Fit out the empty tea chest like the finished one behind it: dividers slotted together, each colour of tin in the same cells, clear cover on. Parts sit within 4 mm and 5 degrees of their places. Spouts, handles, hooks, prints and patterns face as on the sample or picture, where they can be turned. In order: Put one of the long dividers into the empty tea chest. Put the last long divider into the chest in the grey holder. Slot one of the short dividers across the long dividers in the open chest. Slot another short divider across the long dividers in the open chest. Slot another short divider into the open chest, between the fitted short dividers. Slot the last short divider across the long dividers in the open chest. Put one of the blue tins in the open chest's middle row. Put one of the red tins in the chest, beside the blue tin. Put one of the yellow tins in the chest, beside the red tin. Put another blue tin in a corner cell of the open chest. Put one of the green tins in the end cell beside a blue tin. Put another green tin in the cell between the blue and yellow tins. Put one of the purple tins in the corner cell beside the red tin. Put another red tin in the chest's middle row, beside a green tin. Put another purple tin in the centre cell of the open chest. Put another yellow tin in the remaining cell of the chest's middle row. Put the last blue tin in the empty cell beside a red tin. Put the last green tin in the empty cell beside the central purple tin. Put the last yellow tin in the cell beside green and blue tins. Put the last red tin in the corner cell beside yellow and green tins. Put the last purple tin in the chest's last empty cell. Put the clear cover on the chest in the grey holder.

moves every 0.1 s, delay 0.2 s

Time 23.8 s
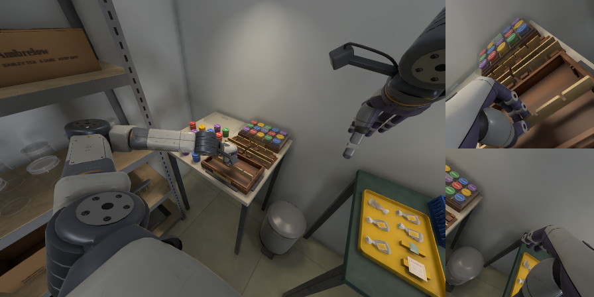C541 R575552320500600500564500577096t515488623i521606624m504606625r487607622l472604602e612518237 L508621368506599509437511423000t515459623i523446625m506446625r491460561l482466561e407564337

hold
L500506500
L500511500
L500514500
L500512500
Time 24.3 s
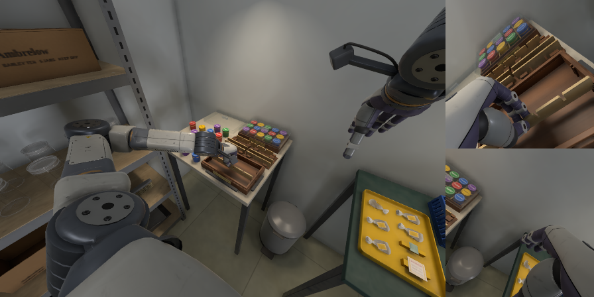C541 R575552320500600500564500577096t515488623i521606624m504606625r487607622l472604602e611518237 L507623368506599509437511423000t515459623i523446625m506446625r491460561l482466561e407564337

L500508500
hold
hold
Lt504471485i497516493m499515492l500500501
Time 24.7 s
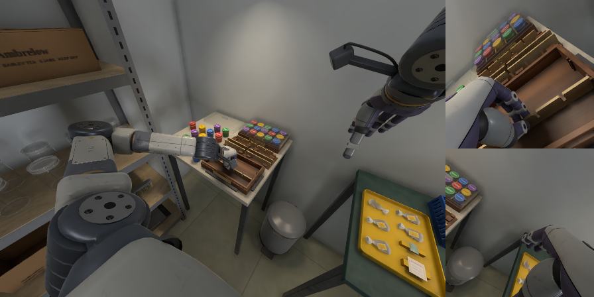C541 R575552320500600500564500577096t515488623i521606624m504606625r487607622l472604602e611518237 L507626368506599509437511423000t515459623i523446625m506446625r491460561l482466561e407565337

Lt501490496i499505498m500505498l500500501
Lt500501500i499499500m501499500l501500500
Lt500503500i497497500m503497500l501500500
Lt500504500i499496500m501496500
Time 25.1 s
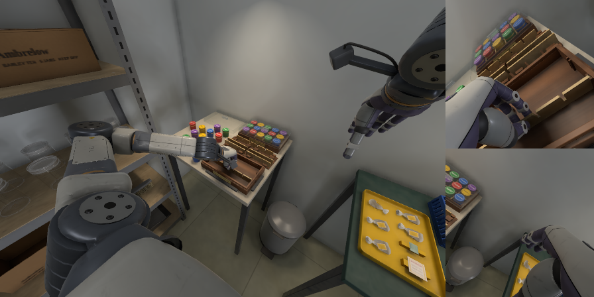C541 R575552320500600500564500577096t515488623i521606624m504606625r487607622l472604602e611518237 L507626368506599509437511423000t516460624i526446625m504446625r491460561l481466562e407565337

hold
Li499498500m500498500r500500501l500499499
Lt500501500m500499500r500500502l499498499
L500498500t500501501i500499500m500499500
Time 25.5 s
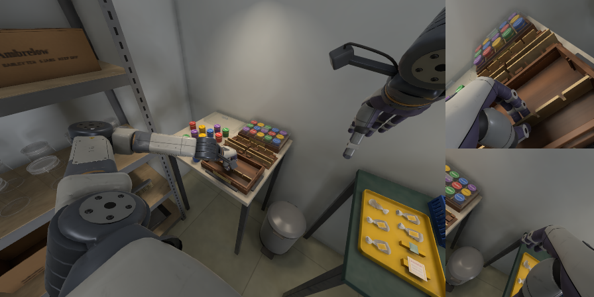C541 R575552320500600500564500577096t515488623i521606624m504606625r487607622l472604602e611518237 L507627368506599509437511423007t515464624i524442625m506442625r491460561l481466562e407565337

L500487500r500500502l499497498
L502477503500500499500t500501500r500500502
L512476515501501498500t500501500l500498499
L523484529503501497500r500500502e518503513
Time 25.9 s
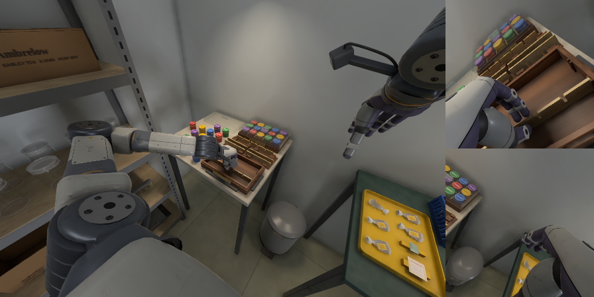C541 R575552320500600500564500577096t515488623i521606624m504606625r487607622l472604602e611518237 L508622368506599509437511423009t515465624i524441625m506441625r491460563l479463559e407564337

L531493539504501497500l500499500
L533498542504501496500r499500502
L533500542504501496500l500499500
L533500542505501496500
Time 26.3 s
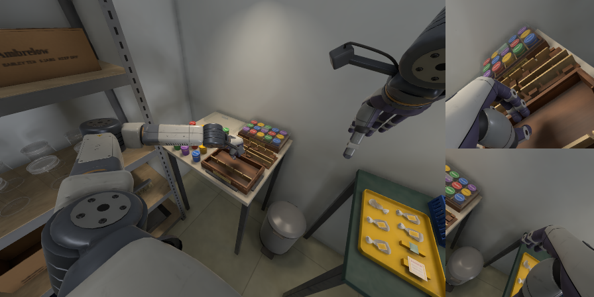C541 R575552320500600500564500577096t515488623i521606624m504606625r487607622l472604602e611518237 L518618382510599513437517424010t515466624i524441625m506441625r490460565l479461559e415566342

L534499542505501496500
L534500542505501496500
L533500542505501496500e535507512
L530501539505501496500
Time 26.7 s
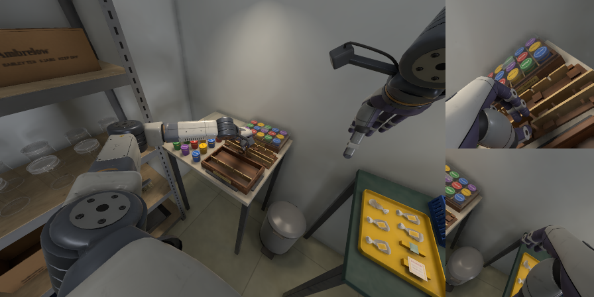C541 R575552320500600500564500577096t515488623i521606624m504606625r487607622l472604602e611518237 L532618398516597518436524427010t515466624i524441625m506441625r490460566l479461559e429571348

L523506530504501497500
L515511520
L507510510501500499500
L502504504501500499500
